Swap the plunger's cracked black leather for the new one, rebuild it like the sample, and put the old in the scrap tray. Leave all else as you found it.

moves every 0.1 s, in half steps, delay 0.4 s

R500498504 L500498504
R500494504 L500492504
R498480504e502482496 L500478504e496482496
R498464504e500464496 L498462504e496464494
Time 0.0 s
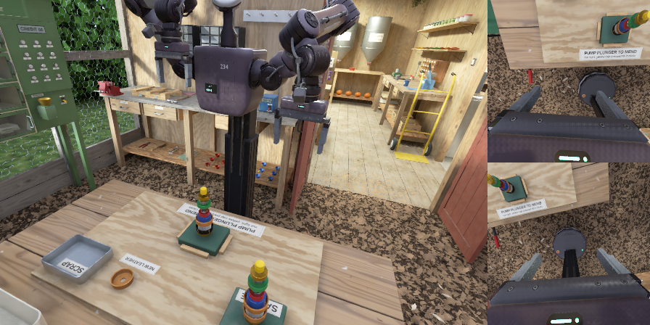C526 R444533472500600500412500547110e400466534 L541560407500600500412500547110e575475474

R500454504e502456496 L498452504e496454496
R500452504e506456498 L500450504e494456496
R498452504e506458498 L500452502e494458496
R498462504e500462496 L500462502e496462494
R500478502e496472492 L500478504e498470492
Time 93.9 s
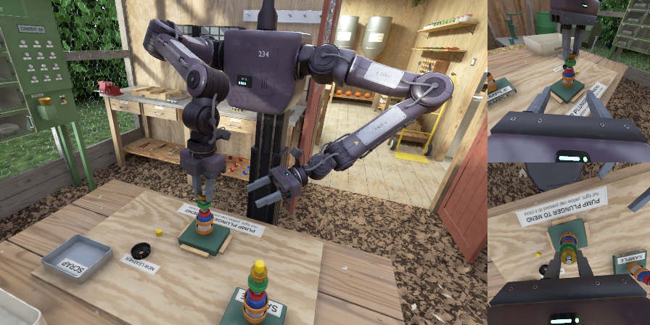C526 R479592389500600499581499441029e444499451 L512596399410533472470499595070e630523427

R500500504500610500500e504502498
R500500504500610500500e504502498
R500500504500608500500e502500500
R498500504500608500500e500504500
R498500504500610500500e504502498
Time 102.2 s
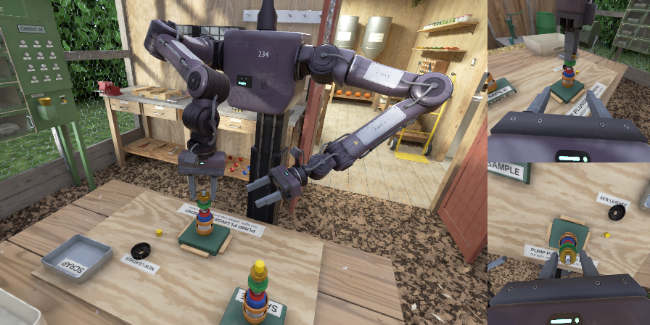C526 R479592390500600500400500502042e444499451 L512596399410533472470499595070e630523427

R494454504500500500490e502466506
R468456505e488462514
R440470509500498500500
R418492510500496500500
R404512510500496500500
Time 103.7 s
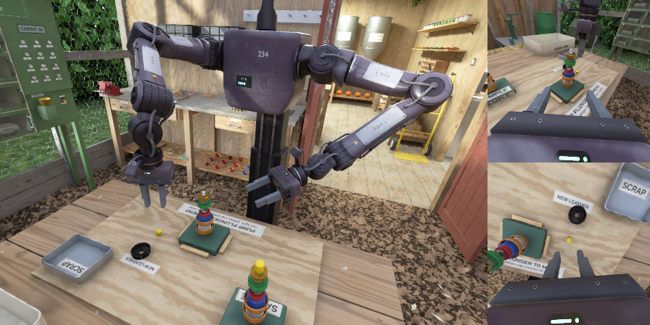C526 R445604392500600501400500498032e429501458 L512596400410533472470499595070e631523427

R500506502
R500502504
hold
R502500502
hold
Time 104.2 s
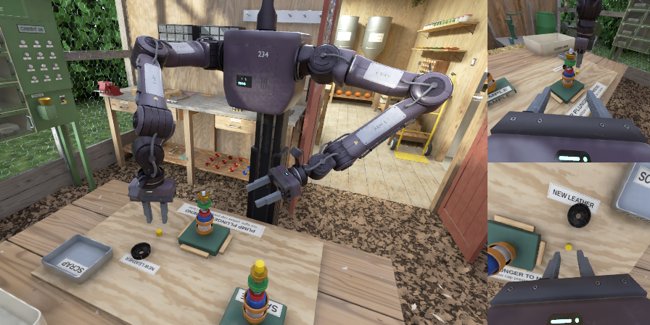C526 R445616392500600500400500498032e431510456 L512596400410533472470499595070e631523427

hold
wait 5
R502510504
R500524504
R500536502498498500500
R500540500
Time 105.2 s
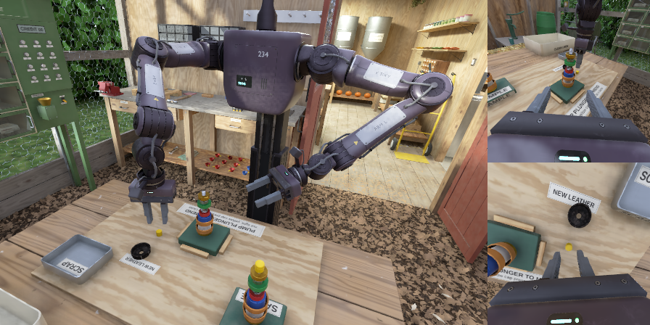C526 R445616392500600500400500498032e431511456 L512596400410533472470499595070e630523427

R500536502
R500526502
R500514502
hold
hold
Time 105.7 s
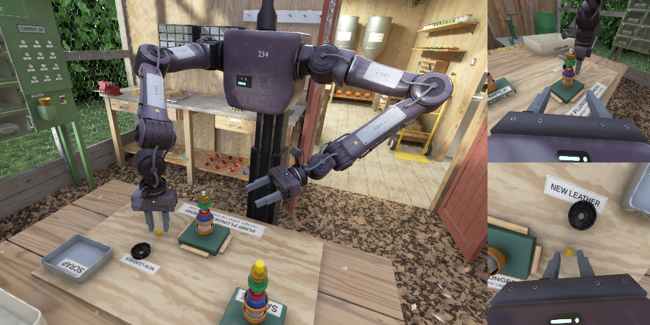C526 R445625392500600500400500497032e433515455 L512596400410533472470499595070e630523427

R502498504500500500476
hold
R500498502
hold
hold
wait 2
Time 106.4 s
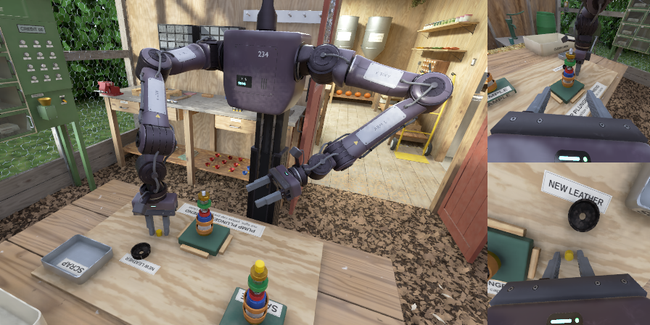C526 R445627392500600500400500497025e433518455 L512596400410533472470499595070e630523427

R500492502
R500482502
R500466502
R500452502
R500436502
R500422502
R500410504e488444510
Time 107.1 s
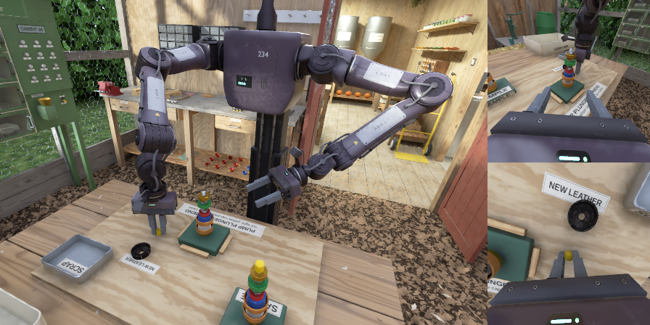C526 R445626392500600500400500497015e433517455 L512596399410533472470499595070e630523427

R502404504e496440508
R502402502
R508404502
R528412501
R552428499
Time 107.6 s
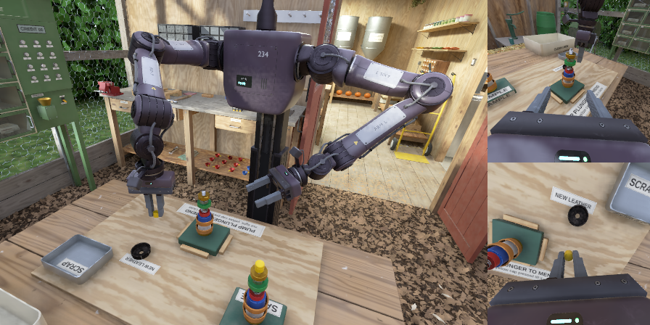C526 R445607392500600499400500497015e428505458 L512596399410533472470499595070e630523426

R576456496e538474483
R592482494e553478475
R592498496e553488475
R582502496
R566506498
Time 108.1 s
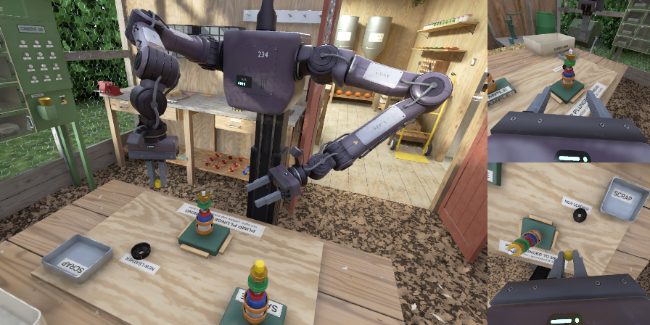C526 R451582392500600500400500497015e429492460 L512596400410533472470499595070e631523427

R552510499
R534508501
R518504502
R508500502
hold
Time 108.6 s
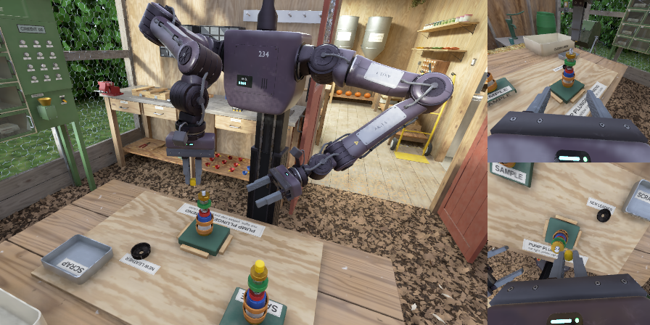C526 R474581390500600500400500497015e442490454 L512596400410533472470499595070e630523427

hold
hold
hold
hold
R498500504
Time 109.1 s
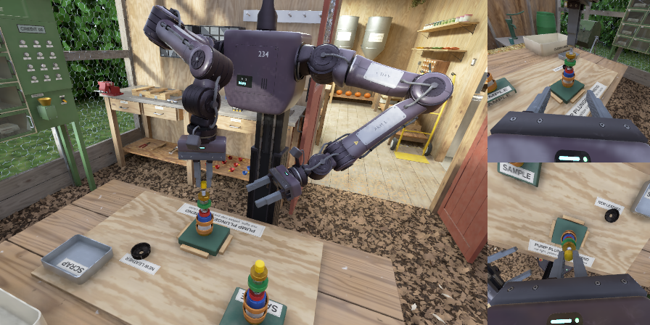C526 R480582389500600500400500497015e445491452 L512596399410533472470499595070e630523427

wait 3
R498502502
R498506502
R500512502
R500516502
R500516504
R498516502
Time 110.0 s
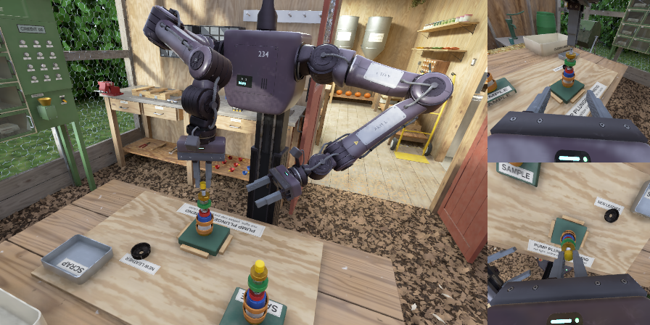C526 R479583389500600500400500497015e445491452 L512596399410533472470499595070e630523427

R498518502
R498516502
R498520502
R498524502
hold
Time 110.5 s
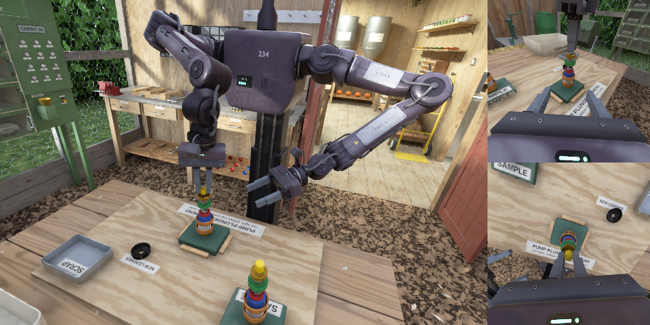C526 R479587390500600500400500497015e445494451 L512596400410533472470499595070e630523427

hold
R498516500
R498510500
R498502500
R498496500
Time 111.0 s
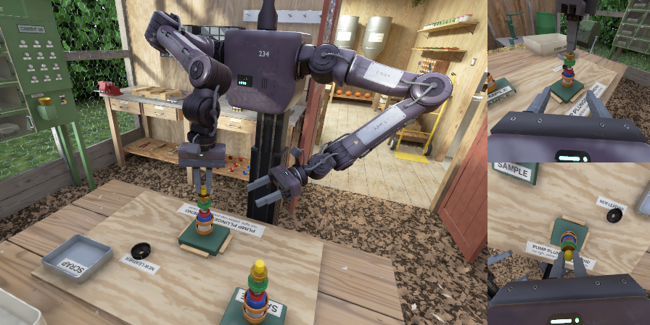C526 R479587390500600499400500497016e445494451 L512596400410533472470499595070e630523426

R498494500
hold
hold
hold
R498494500500500500525
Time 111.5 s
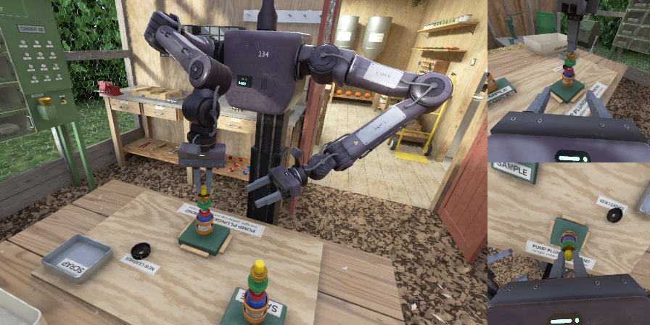C526 R479587390500600500400500497015e445494451 L512596399410533472470499595070e630523426

hold
hold
hold
R498496502498500500500
hold
R500498504
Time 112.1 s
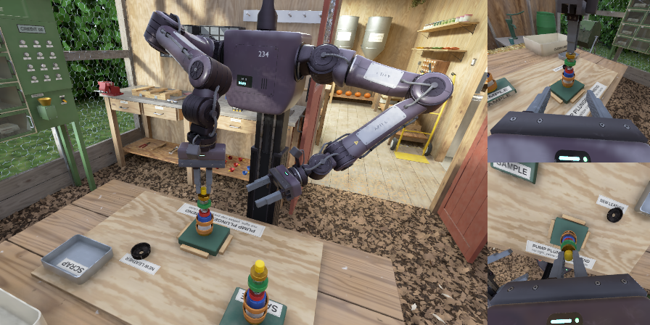C526 R479587390500600501400500497016e445494451 L512596400410533472470499595070e631523427

R500492504
R500482502e504486502
R500468502e506478504
R494458500498502500523e498476508
R468464491492506502500
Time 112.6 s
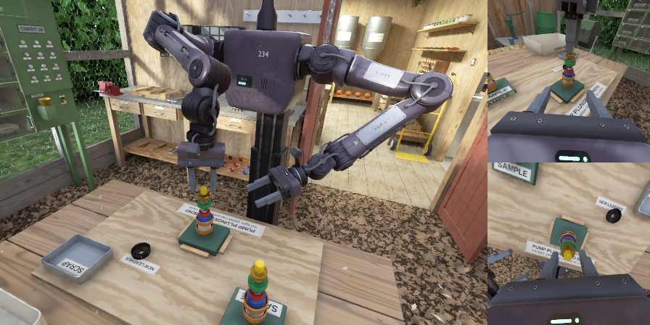C526 R479586389500600500400500497040e445494452 L512596399410533472470499595070e630523427

R440478481484508502500
R421500474476512501500
R411516470474514501500
R409524468474514501500
R411526468472514501500e447516529
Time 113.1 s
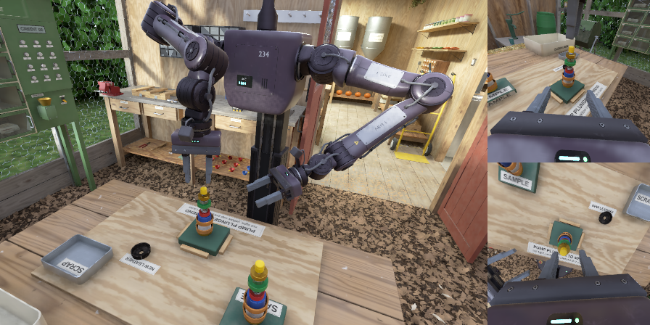C526 R475578387499600495400499500040e443489454 L512596399410533472470499595070e630523427

R417536470474514503500
R427550474478512503500
R442568481482508502500
R460580487486506500500
R480584496e500548492
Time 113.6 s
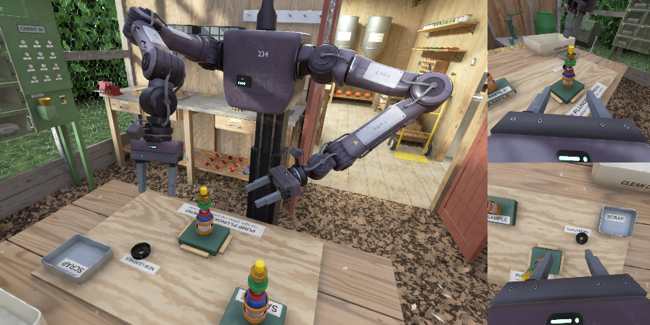C526 R448585377494595469401499515063e424493463 L512596400410533472470499595070e630523426

R494580500
R502566502498500502500
R502552502
R502534502
R500518502
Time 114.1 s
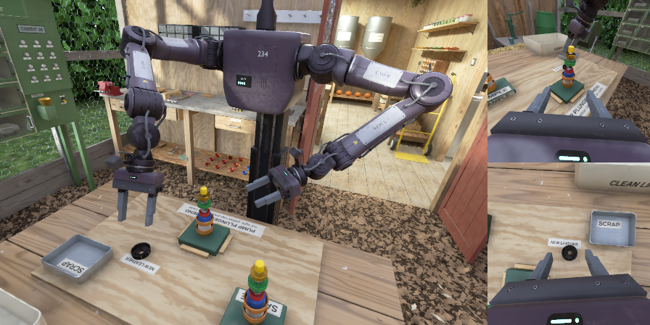C526 R438606374493592461402500519063e421506463 L511596400410534472470499595070e630523427

R502508502
hold
R500498502
hold
hold
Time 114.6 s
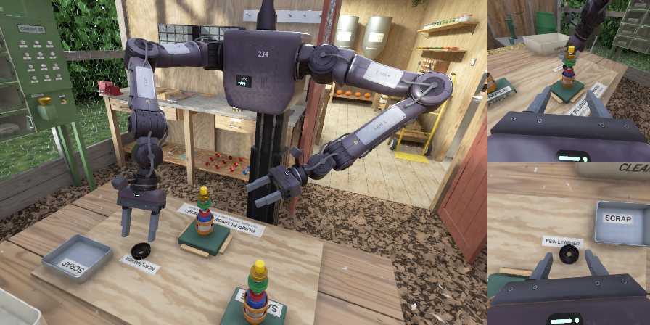C526 R438615374492591460402500520063e422512462 L512596400410533472470499595070e630523427

hold
hold
hold
R502498502
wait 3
R502510500
R502522500
R502536502
R500544502500500498500
R500538502
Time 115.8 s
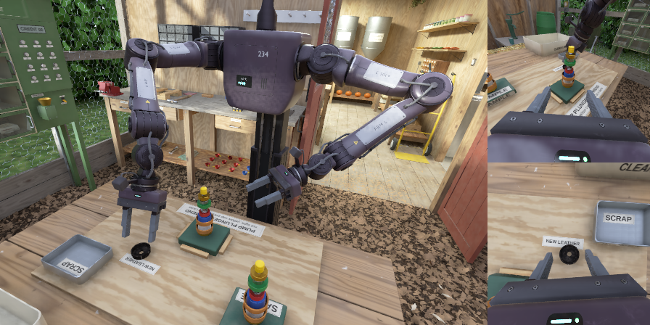C526 R438615374492591460402500520063e423512462 L512596400410533472470499595070e630523427

R500526502
R502512502
hold
hold
R500500502500500500478
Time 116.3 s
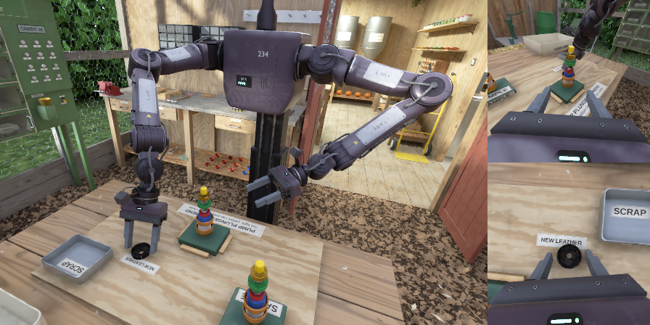C526 R438626373493591460402501520063e425520460 L512596400410533472470499595070e630523427

hold
hold
hold
hold
hold
R500496502
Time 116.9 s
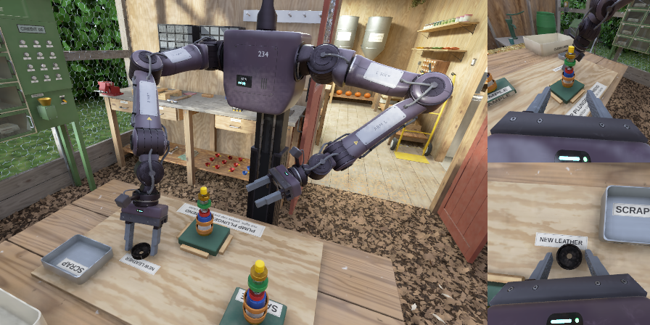C526 R439627373493591460402501520063e425520460 L512596400410533472470499595070e630523427

R500488502
R500476502
R500456502500500500496
R494438502
R470436495e486462508
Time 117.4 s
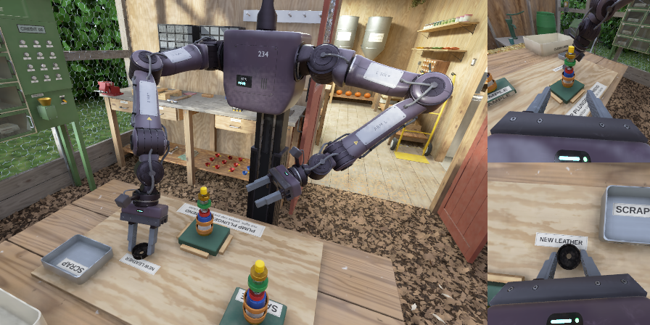C526 R439627373493591460402501520045e425520460 L512596400410533472470499595070e630523427

R442446489e488468506
R420468482
R406488480
R402500480
R406502480
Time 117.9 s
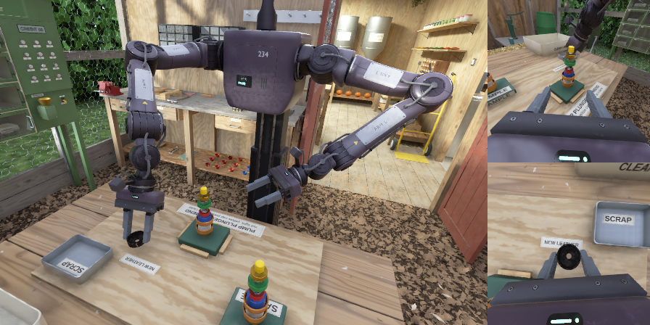C526 R434613372492591460402500520045e421511463 L512596400410533472470499595070e631523427

R424524484
R448548489
R474558495
R494552500
R502538502
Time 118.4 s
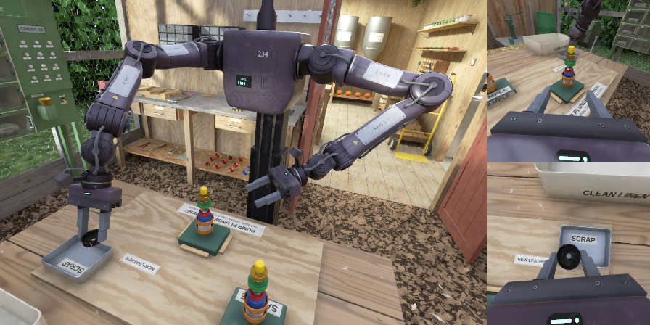C526 R408611366493592460402501520045e423517462 L511596400410534472470499595070e630523427

R504524504
R502510504
hold
R502498504
hold
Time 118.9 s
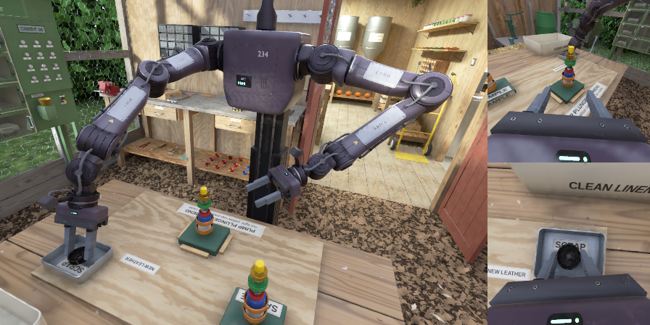C526 R403624365493591460402501519045e431528458 L512596400410534472470499595070e631523427

hold
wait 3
R504496506
hold
R500498504
hold
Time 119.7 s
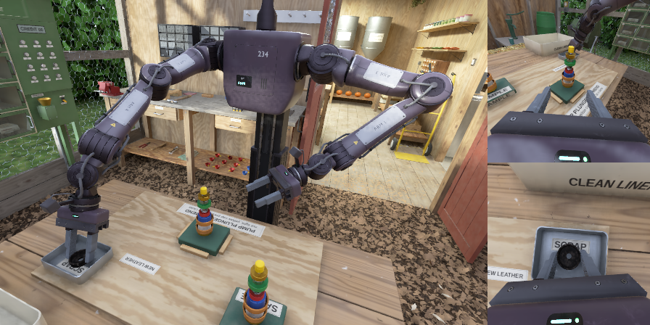C526 R403626365493591460402501520045e432530458 L512596400410533472470499595070e630523427

R502498502500500500515
hold
R502498504
hold
hold
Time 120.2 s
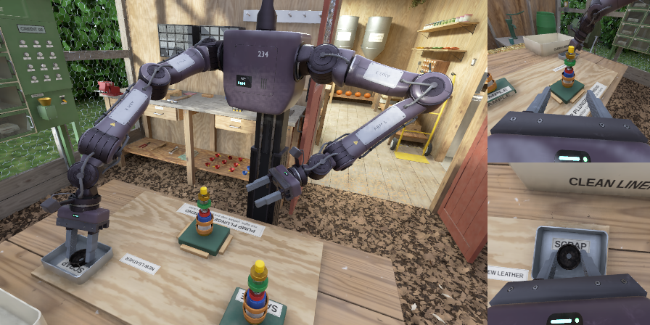C526 R403625365493591460402501520045e432529458 L512596400410533472470499595070e630523427

hold
R502492504
R502484504
R502466504
R502446504
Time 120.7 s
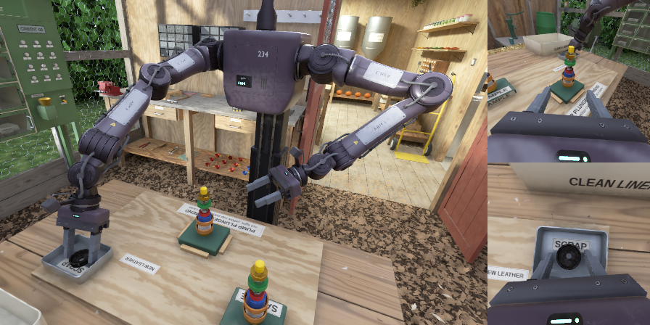C526 R403625365493591460402501520060e432529458 L512596400410533472470499595070e630523427

R504428510
R507414522
R513410534
R519414544e451430547
R519422546
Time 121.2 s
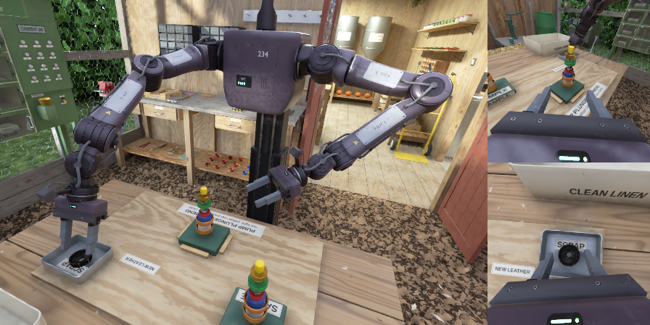C526 R403617365492591460402500520060e426523460 L512596400410533472470499595070e630523427

R517434542
R513452532
R509470522
R506484512
R502492506
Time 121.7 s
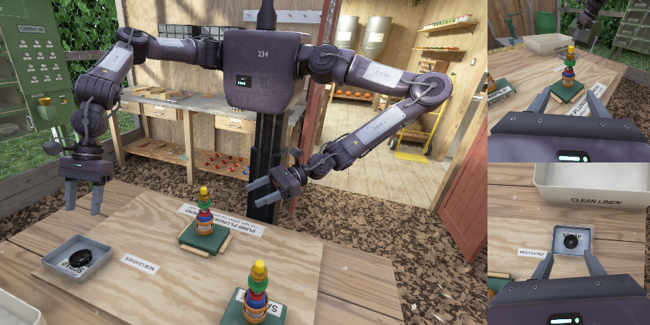C526 R407594375492591460402500520060e412504472 L512596400410533472470499595070e630523427

hold
hold
hold
hold
R502500500
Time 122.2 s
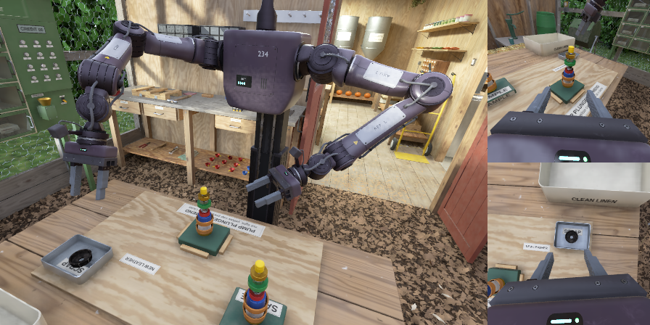C526 R409588379493591460402501520060e408500478 L512596400410533472470499595070e630523427

hold
R502500500
hold
hold
hold
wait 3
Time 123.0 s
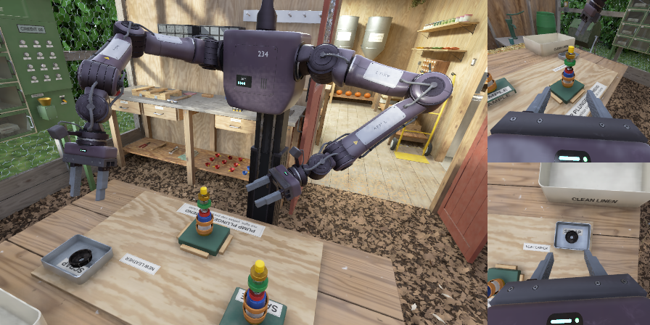C526 R409588379493591460402501520060e409500477 L512596400410533472470499595070e630523427

hold
hold
hold
hold
hold
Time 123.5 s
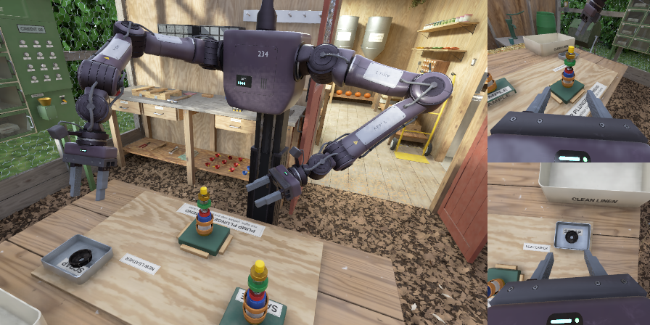C526 R409588379493591460402501520060e409500477 L512596400410533472470499595070e630523427

done
